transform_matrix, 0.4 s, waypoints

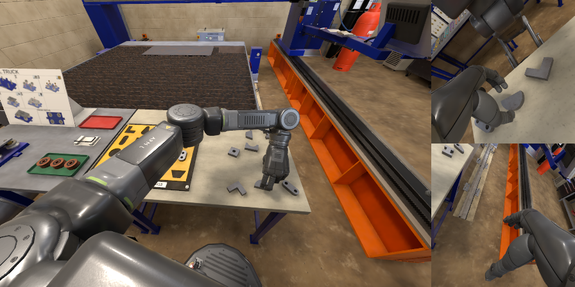R 333 -401 1062, 0 0 -100, 100 0 0, 96, tips 15 -12 123, 21 106 124, 4 106 125, -13 107 122, -28 104 102. L 397 -46 915, -1 0 -100, 99 13 -1, 45, tips 15 -16 125, 24 -76 125, 6 -76 125, -10 -40 66, -21 -39 60. Base. Head 20 45. Camera 85 24 1391, 64 24 -73, 34 -94 -1
right matrix: 0.000 1.000 -0.003 0.333 1.000 0.000 0.002 -0.401 0.002 -0.003 -1.000 1.062; gripper: 0.096; thumb: 0.015 -0.012 0.123; index: 0.021 0.106 0.124; middle: 0.004 0.106 0.125; ring: -0.013 0.107 0.122; little: -0.028 0.104 0.102
left matrix: -0.132 0.991 -0.007 0.397 0.991 0.132 0.000 -0.046 0.001 -0.007 -1.000 0.915; gripper: 0.045; thumb: 0.015 -0.016 0.125; index: 0.024 -0.076 0.125; middle: 0.006 -0.076 0.125; ring: -0.010 -0.040 0.066; little: -0.021 -0.039 0.060
base: 0.000 0.000 0.000
head: 0.350 0.784

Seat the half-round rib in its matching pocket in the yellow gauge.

right matrix: 0.000 1.000 -0.002 0.333 1.000 0.000 0.002 -0.401 0.002 -0.002 -1.000 1.062
left matrix: -0.091 0.996 0.001 0.397 0.996 0.091 0.005 -0.051 0.005 0.002 -1.000 0.902; index: 0.024 -0.077 0.125
